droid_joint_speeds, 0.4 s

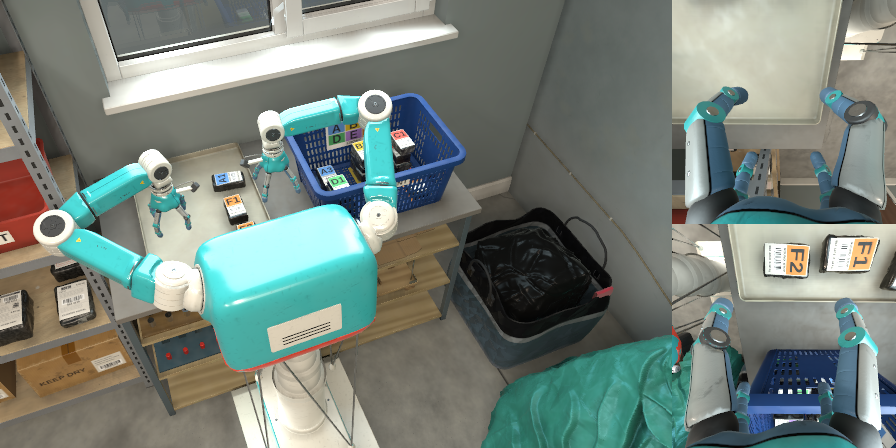R joints 117 49 -83 109 -63 83 -53, 382 -87 231, 0 1 -100, 70 -71 -1, 126, tips 0 -73 123, 73 0 123, 0 72 123, -73 0 123. L joints 90 72 -62 123 -73 96 -63, 376 238 204, 0 1 -100, -72 -70 -1, 100, tips 0 57 123, 57 0 123, 0 -57 123, -57 0 123. Torso joints 336. Base. Camera -848 212 1447, 62 -25 -75, -37 -93 0

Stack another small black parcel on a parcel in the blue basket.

[-0.15, -0.73, -0.21, -0.30, -0.33, -0.31, 0.31, 0.00, 0.000, 0.000, 0.000, 0.000, 0.000, 0.000, 0.000, 0.000, 0.000, 0.000, 0.000, 0.000, 0.00, 0.00, 0.00, 0.00, 0.00, 0.00, 0.00, 0.21, 0.000, 0.000, 0.000, 0.000, 0.000, 0.000, 0.000, 0.000, 0.000, 0.000, 0.000, 0.000, -0.001, 0.000, 0.000, 0.000]
